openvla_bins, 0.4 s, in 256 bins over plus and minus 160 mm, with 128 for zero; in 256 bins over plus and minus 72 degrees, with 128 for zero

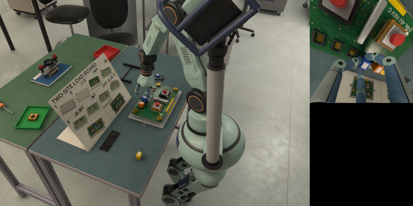R -52 -32 1389, -6 80 60, -38 54 -75, 15, tips 0 -5 145, 20 7 145, -18 8 145. Base. Camera 987, 1 -73 -68

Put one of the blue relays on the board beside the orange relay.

127 131 129 128 128 128 1 128 133 124 122 125 123 135 124 122 128 128 128
